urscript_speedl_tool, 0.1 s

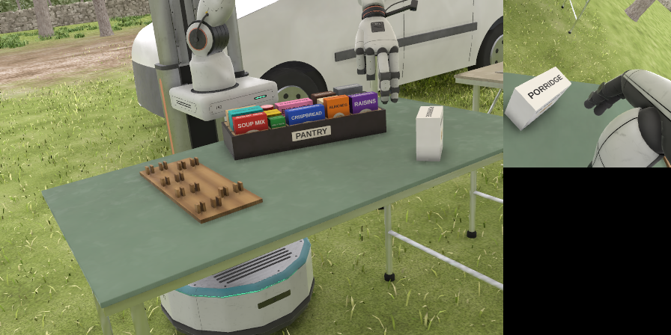R 329 327 1384, -1 100 0, -13 0 -99, 128, tips 21 -8 176, 34 141 178, 9 141 178, -14 58 93, -30 56 84. Base. Camera 491, -4 34 94, 99 12 0

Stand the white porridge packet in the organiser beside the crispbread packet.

speedl(in_tool([0.162, 0.124, 0.001, 0.01, 0.02, 0.38]), a=5)
rq_move(16)
set_thumb([0.000, 0.000, 0.000])
set_index([0.000, 0.000, 0.000])
set_middle([0.000, 0.000, 0.000])
set_ring([0.000, 0.000, 0.000])
set_little([0.000, 0.000, 0.000])
set_base([0.000, 0.000, 0.00])
